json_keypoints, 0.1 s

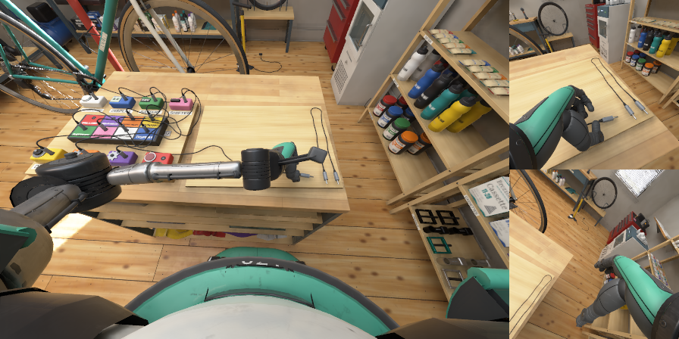R 572 -301 426, 0 0 -100, 100 0 0, 96, tips 15 -12 123, 21 106 124, 4 106 125, -13 107 122, -28 104 102. L 376 -104 49, -2 -50 -87, -100 4 0, 10, tips 17 -29 106, 18 -64 108, 6 -43 74, -10 -40 66, -21 -39 60. Base. Head 3 53. Camera 122 3 468, 51 3 -86, 5 -100 -1
{"right": {"points": [572.5, -300.8, 545.6, 514.4, -301.1, 425.7, 630.4, -301.0, 425.6], "thumb": [14.9, -12.0, 123.1], "index": [21.1, 105.6, 124.2], "middle": [3.9, 106.3, 125.3], "ring": [-12.5, 106.7, 121.6], "little": [-28.2, 104.4, 102.2]}, "left": {"points": [378.6, -44.1, 153.2, 361.2, -103.4, 49.2, 391.2, -104.6, 49.2], "thumb": [17.5, -28.9, 106.4], "index": [17.6, -64.4, 107.6], "middle": [6.1, -43.4, 74.3], "ring": [-9.9, -40.3, 65.7], "little": [-21.1, -38.9, 59.6]}, "base": [0.0, 0.0, 0.000], "head": [0.051, 0.920]}

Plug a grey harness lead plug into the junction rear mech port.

{"right": {"points": [572.4, -300.2, 545.8, 514.3, -300.5, 425.8, 630.3, -300.3, 425.7]}, "left": {"points": [378.8, -43.0, 147.7, 361.6, -102.4, 43.8, 391.1, -103.7, 43.9], "thumb": [17.3, -28.9, 106.4], "index": [17.6, -64.7, 107.5], "middle": [6.0, -43.5, 74.5], "ring": [-9.9, -40.3, 65.4], "little": [-20.9, -38.9, 59.6]}, "base": [0.1, 0.0, 0.000]}
